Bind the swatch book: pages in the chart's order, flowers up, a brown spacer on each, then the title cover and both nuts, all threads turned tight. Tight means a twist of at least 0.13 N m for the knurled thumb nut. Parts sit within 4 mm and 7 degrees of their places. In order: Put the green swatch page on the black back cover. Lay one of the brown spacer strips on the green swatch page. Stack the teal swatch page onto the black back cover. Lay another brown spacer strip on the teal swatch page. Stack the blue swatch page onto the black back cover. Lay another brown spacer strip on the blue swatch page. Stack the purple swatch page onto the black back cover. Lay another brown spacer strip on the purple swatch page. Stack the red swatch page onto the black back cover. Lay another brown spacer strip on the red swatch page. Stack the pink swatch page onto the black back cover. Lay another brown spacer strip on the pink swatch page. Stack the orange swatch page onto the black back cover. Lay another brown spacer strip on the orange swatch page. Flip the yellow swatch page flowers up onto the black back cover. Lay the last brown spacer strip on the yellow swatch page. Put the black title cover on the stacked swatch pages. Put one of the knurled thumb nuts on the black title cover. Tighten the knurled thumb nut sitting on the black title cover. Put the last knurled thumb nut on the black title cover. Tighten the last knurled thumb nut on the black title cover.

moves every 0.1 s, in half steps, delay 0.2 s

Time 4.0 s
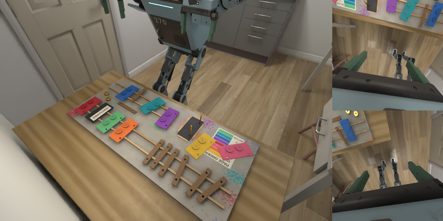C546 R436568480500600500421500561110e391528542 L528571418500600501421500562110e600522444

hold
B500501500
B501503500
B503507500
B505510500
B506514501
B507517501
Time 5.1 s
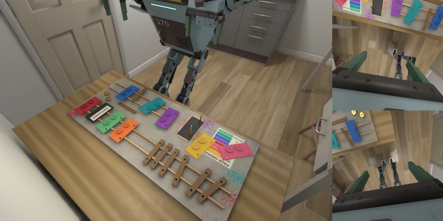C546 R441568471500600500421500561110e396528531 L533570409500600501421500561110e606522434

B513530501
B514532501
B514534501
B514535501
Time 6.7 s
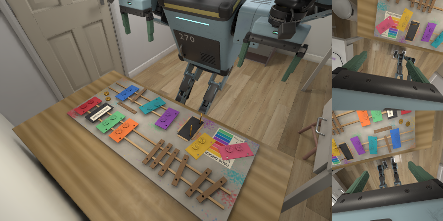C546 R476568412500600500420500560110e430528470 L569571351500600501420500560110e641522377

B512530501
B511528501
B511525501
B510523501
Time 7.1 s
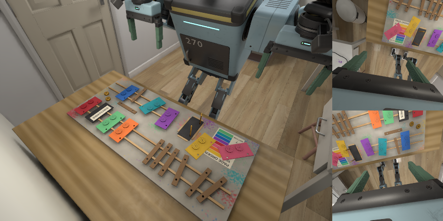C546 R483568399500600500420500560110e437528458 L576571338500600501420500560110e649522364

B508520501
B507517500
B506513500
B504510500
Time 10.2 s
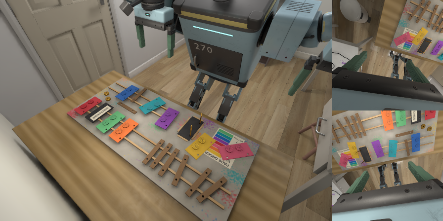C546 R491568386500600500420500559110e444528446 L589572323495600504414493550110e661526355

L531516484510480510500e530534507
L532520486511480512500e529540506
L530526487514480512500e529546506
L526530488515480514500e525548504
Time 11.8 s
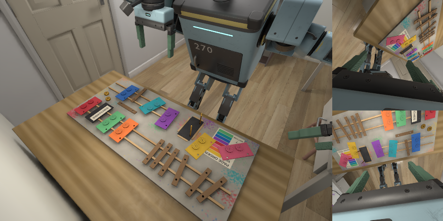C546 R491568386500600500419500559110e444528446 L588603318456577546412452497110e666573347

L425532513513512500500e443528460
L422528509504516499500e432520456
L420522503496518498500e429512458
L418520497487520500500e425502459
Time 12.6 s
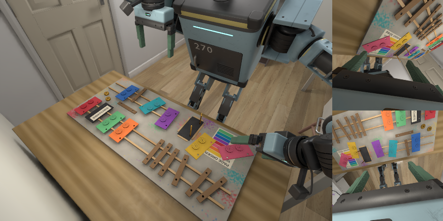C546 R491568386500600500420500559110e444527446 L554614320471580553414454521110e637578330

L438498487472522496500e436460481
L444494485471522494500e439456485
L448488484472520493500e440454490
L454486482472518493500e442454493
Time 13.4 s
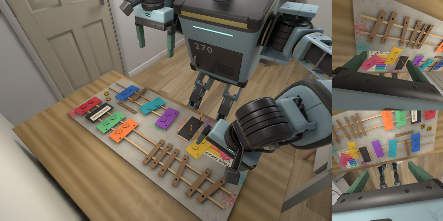C546 R491568386500600500419500559110e444528446 L531610312492597523423479560110e610560325

L480480483481510494500e472464506
L484480482482508496500e478468504
L488484484484508495500e479476506
L492488489488506494500e484484505
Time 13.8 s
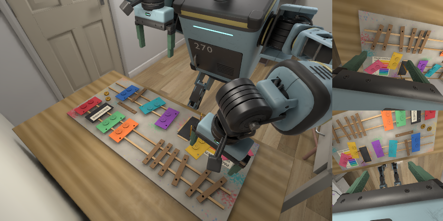C546 R491568386500600500419500559110e444527446 L527606308497600507427493568110e603552326

L493488490490504497500e488484504
L495494494e495488504
hold
hold
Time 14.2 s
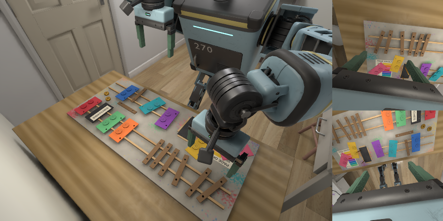C546 R491568386500600500419500559110e444527446 L525604306500600500430500571110e601549326

hold
hold
R500498500 L500500500
R496490498 L500494500499500498500
R486488495500500500460 L500494500497500500460
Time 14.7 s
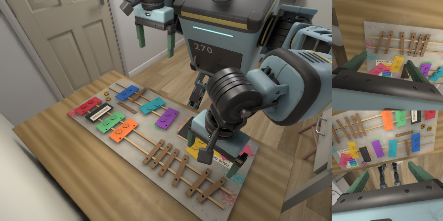C546 R491568386500600500420500559110e444528446 L525604306500600500430500571110e601548327

R460516487500500500460 L500518500498500501460
R432552479500502500460 L500552500500500500460
R403586467e467552512 L499582498502500499460
R385604463500502500500e467560512 L499594498500500500460
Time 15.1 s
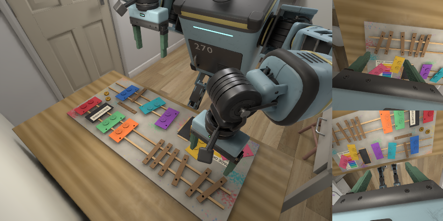C546 R483571383500600500420500560080e441532447 L525608306500600499430500571079e601551326

R380610463e470566510 L500578500500500500467
R380612463498502501500e478564501 L501550502
R389612465498504501500e485560496 L500520500
R403612470e492560489 L500508500
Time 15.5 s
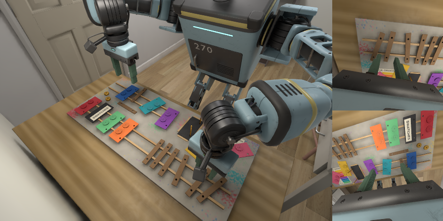C546 R457594374501600500421501561069e435545449 L525624306500600500430500571031e600558325

R434608479e494556489
R464602489e497548490
R485572494e500532493
R495546496
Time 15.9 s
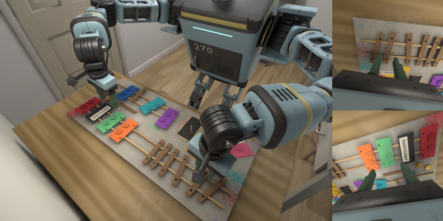C546 R443615370501600500422501562069e434555447 L525625306500600500430500571031e600559325

R500526500
hold
hold
hold
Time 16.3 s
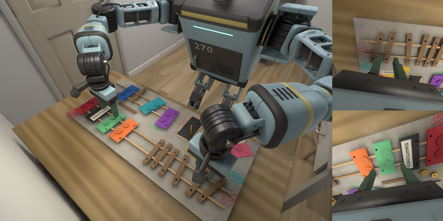C546 R442624369500600499421501562069e434560446 L525625306500600500430500571031e600558325

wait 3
R497510492
R492522483
R492540483
R495550486
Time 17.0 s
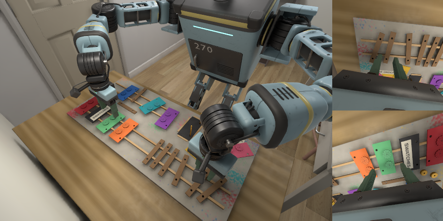C546 R441625368500600499421501562069e434561445 L525625306500600500430500571031e600558325

R497542492501500502500
R498528497
R500516500500500500500
hold
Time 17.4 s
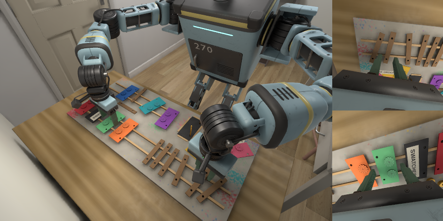C546 R440634365500600500422500562069e436566442 L525625306500600500430500571031e600558325

R500502500
R500500500500500500480
hold
hold
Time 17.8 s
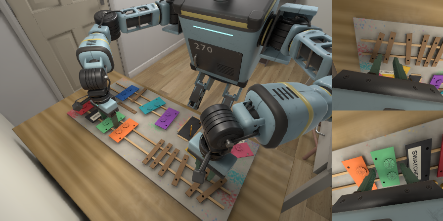C546 R440636366500600500422501562068e436567442 L525625306500600500430500571031e600558325

hold
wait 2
R504482499
R517462500
R546432501
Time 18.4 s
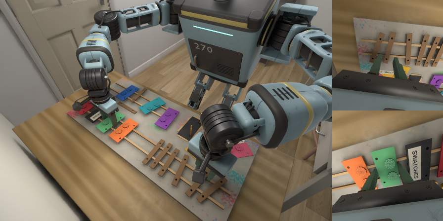C546 R440635366500600500422500562054e436566442 L525625306500600500430500571031e600558325

R577412500
R604416499
R624438502e519458476
R631468502502498499500e525472466
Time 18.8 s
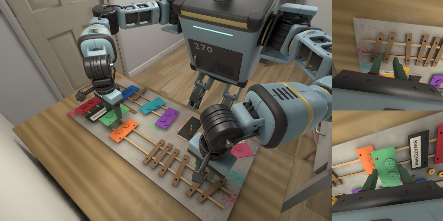C546 R452620366500600499422500562054e437557441 L525625306500600500430500571031e600558325

R633490501e532484456
R631500502500498500500
R631498502
R625502504502498499500
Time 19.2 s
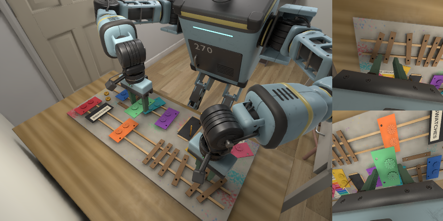C546 R481614367500600500421500561054e443553432 L525625306500600500430500571031e600558325

R614504502
R584514502
R553522501499498498500
R523516500
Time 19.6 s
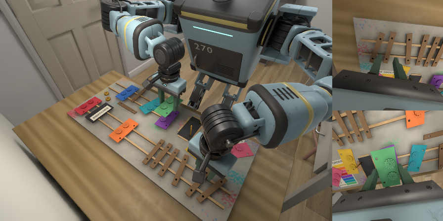C546 R506615368500600501420499560054e453553422 L525625306500600500430500571031e600558325

R506506501
hold
hold
hold
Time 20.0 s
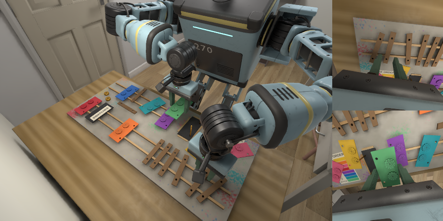C546 R511617368500600500420500560054e455554420 L525625306500600500430500571031e600558325

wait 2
R513500490
R527500480
R546500468501500502500e548496464
R556500461e561498457
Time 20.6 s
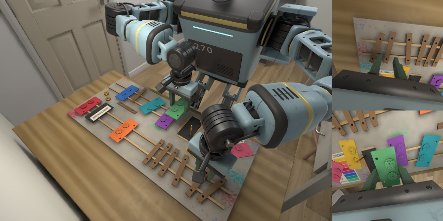C546 R513617366500600500420500560054e457554418 L525625306500600500430500571031e600558325

R546506468e546502471
R526512481
R508510491
R502508499
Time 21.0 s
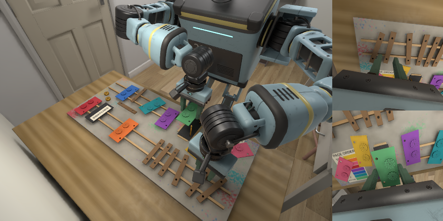C546 R523618360499600501420499560054e467554412 L525624306500600500430500571031e600557325

R500500500498498501500
hold
R500498500500500500500
hold
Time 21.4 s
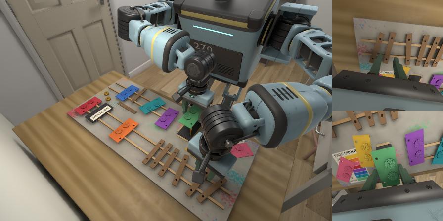C546 R523620359499600500419499559054e467555411 L525625306500600500430500571031e600558325

R500500500
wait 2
R500502500
R500506497
R500510497
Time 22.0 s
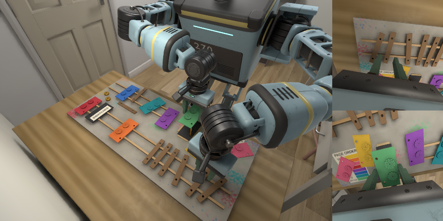C546 R523619359499600501420499559054e467555411 L525625306500600500430500571031e600558325

R502510499
R500510500
R500510500
R500510500
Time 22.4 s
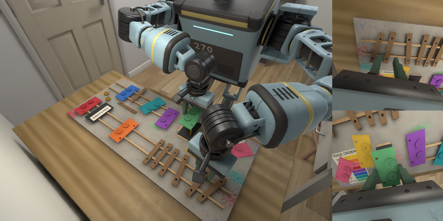C546 R523621359499600501420499559054e468556411 L525625306500600500430500571031e600558325

R500510500
R500510500
R500510500
R500506500
